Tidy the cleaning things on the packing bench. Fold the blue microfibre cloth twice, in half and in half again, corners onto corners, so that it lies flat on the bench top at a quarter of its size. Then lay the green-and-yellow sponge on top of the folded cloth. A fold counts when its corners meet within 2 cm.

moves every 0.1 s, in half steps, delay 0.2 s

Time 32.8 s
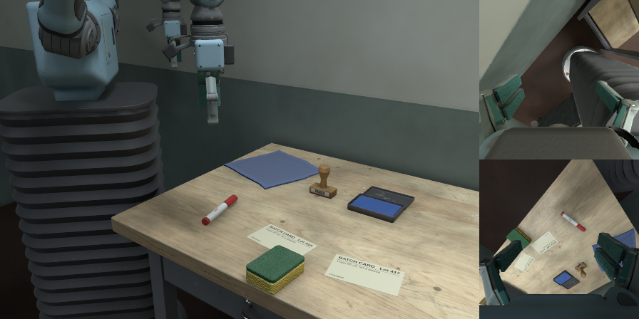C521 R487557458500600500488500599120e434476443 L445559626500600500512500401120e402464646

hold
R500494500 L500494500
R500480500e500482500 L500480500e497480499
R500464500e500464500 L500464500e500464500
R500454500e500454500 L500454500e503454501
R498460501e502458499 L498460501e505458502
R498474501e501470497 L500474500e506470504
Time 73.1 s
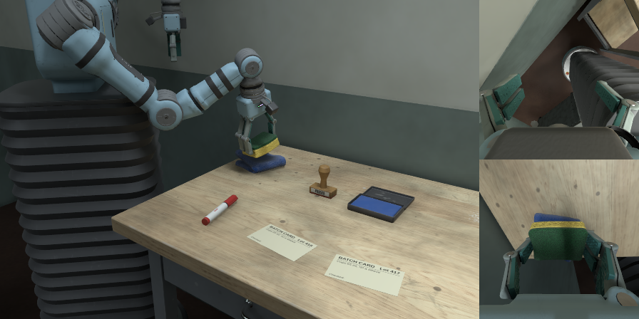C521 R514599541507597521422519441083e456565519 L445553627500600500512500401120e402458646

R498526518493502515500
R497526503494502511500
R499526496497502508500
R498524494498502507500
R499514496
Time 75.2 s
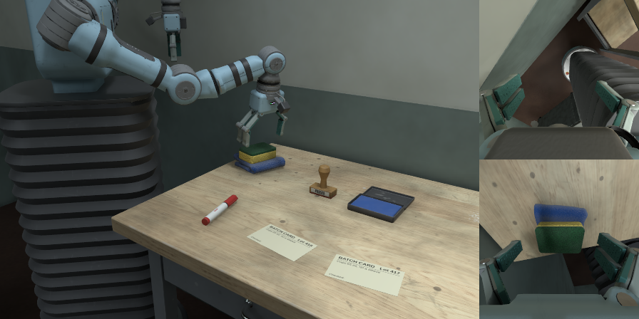C521 R518596543490598514419500441120e468550518 L445553627500600500512500401120e402458646

R550446462
R531464475
R512486491
hold
hold
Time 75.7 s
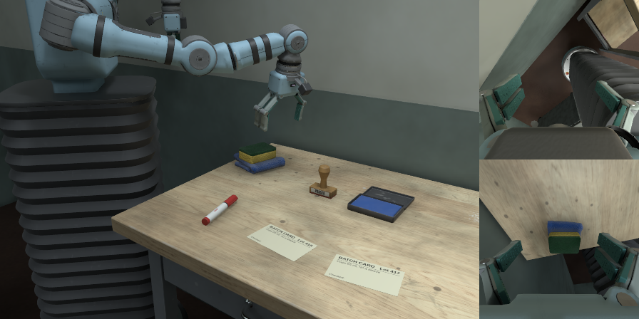C521 R528584535489598514419500441120e476534513 L445553626500600500512500401120e402458646

hold
hold
R500496500 L500494500
R500482500e500484500 L500482500e500482500
R500464500e500466500 L500464500e502464499
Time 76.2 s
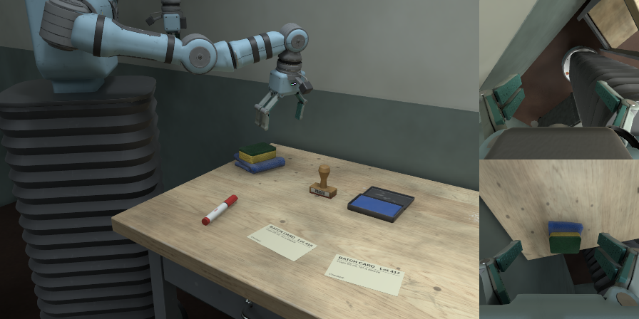C521 R529584535490598514419500441120e476534513 L445553627500600500512500401120e402458646

R500452500e500454500 L499452498e502452499
R497454499e500456500 L497452499e499454498
R499460498e500460500 L497460499e503458501
R500472500e498466501 L500474500e508468505
hold
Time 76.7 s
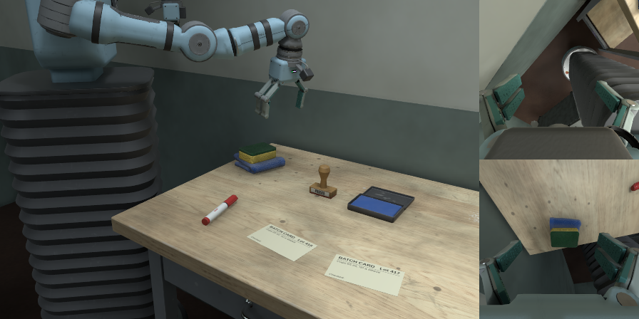C521 R528574535490598514419500441120e476524513 L445543626500600500512500401120e401448646

hold
L500500500
hold
hold
R479534512
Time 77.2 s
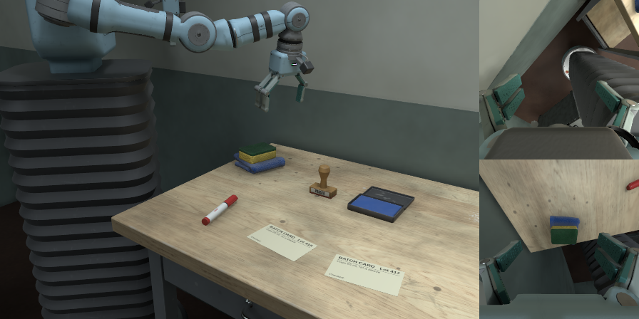C521 R529572535490598514419500441120e476522513 L445541627500600500512500401120e402446646

R461570528
R452588536
R453584535
R458580531
R464578529
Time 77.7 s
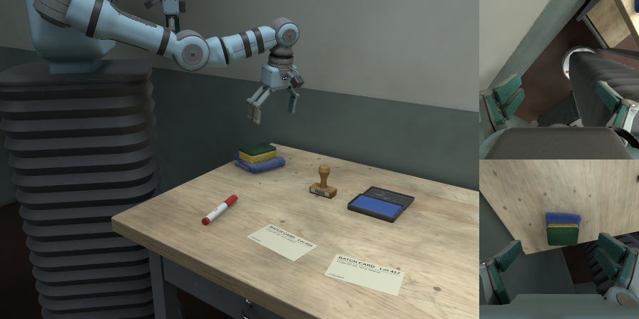C521 R521585540490598514419500441120e468538517 L445541626500600500512500401120e402446646

R474570521500502500500
R483560513
R492550507
R497544503
R500524500
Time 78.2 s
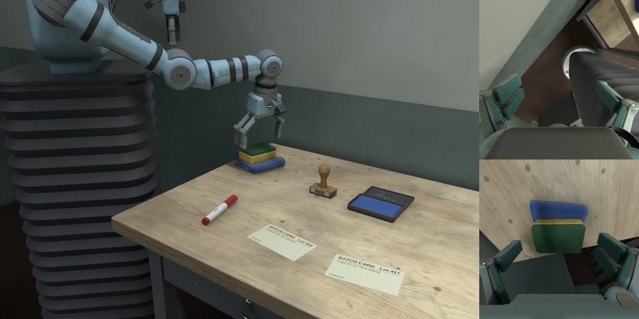C521 R514604546489598514419500441120e463545520 L445541626500600500512500401120e402446646

hold
hold
R500498500499500498463
hold
hold
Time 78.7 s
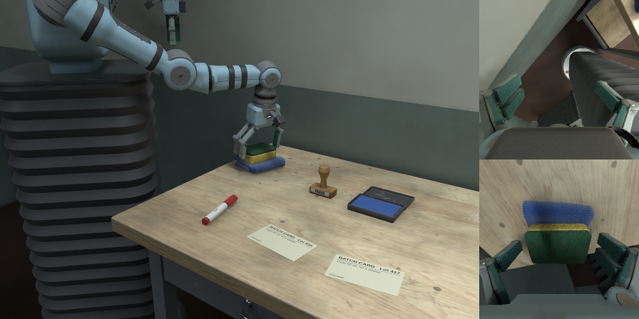C521 R514609547490598514419500441120e463545520 L445541626500600500512500401120e402446646

hold
hold
hold
hold
hold
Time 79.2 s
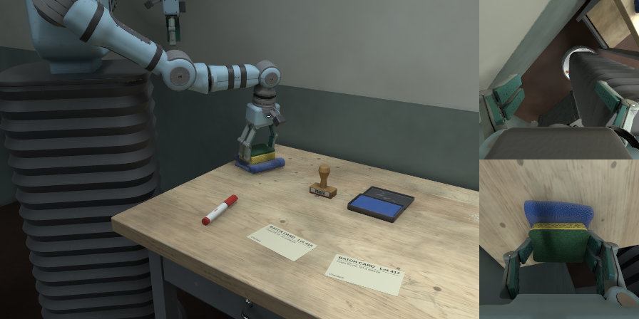C521 R514608547490599514419500441084e463545520 L445541626500600500512500401120e402446646

R500504500
R501508497501500502500
R500506483501502502500
R500502468500506500500
R501502457500508500500
R501502457500508500500
R500502455498508501500
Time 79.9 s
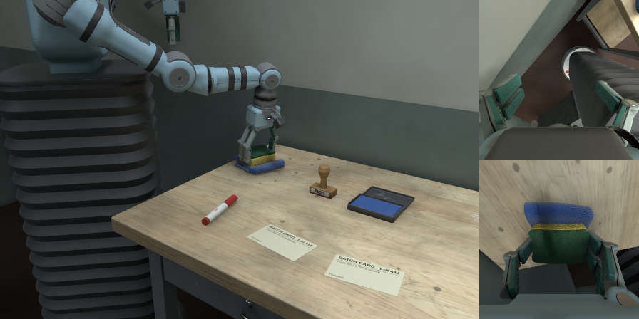C521 R514609543490598515417500443084e462548517 L445541627500600500512500401120e402446646

R500502455498508501500
R500502455498508501500
R501502457500508500500
R501502457500508500500
R500502455498508501500
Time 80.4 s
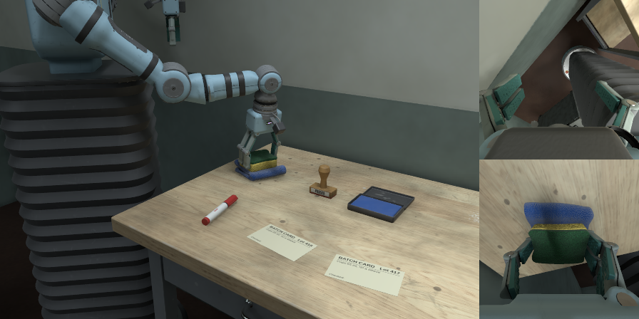C521 R514609531491598515414500450084e460552510 L445541627500600500512500401120e402446646

R498502456499508503500
R500502455498508501500
R501502457500508500500
R499502460500508500500
R500502472
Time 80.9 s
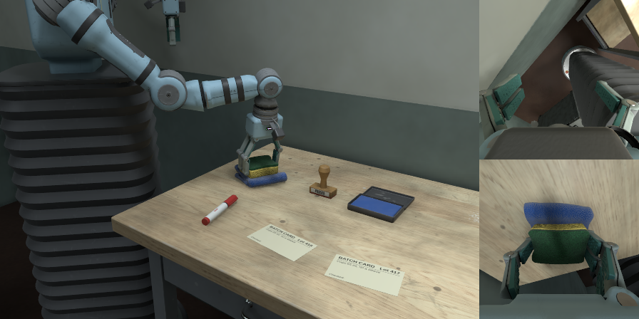C521 R514609520492598516410500456084e459555502 L445541627500600500512500401120e402446646

R500500489498502501500
hold
hold
R498478505
R497458514
